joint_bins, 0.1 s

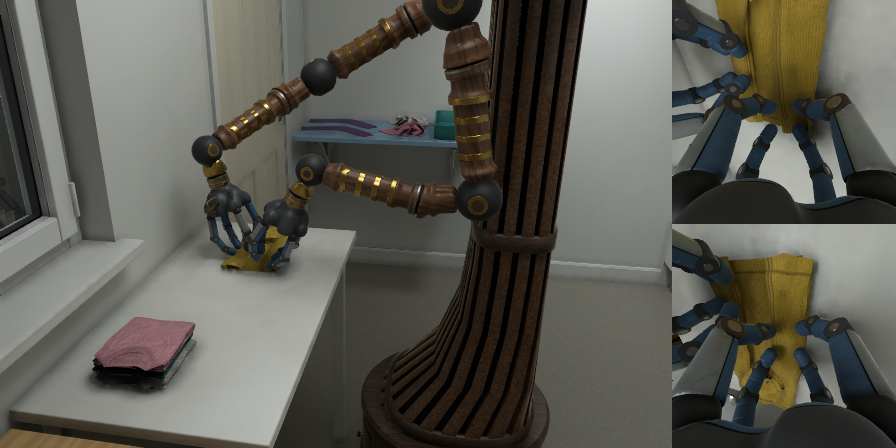R joints -6 59 -88 45 80 -80 97, 629 139 831, -29 0 -96, 67 -71 -21, 42, tips 0 -29 179, 35 1 181, 3 33 181, -29 0 179. L joints -4 -17 -1 118 -2 -73 49, 536 210 835, 47 -1 -88, -63 -70 -33, 39, tips 0 30 180, 28 0 179, 0 -28 179, -30 1 179. Torso joints 509. Base. Camera 82 1592 1521, 17 -91 -38, -98 -18 -1

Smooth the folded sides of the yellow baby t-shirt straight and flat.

128 129 129 129 128 127 129 56 128 128 128 126 127 127 127 126 127 128 128 128 128 128 128 131 128 125 128 53 128 128 128 128 128 128 128 128 128 128 128 128 128 128 128 128
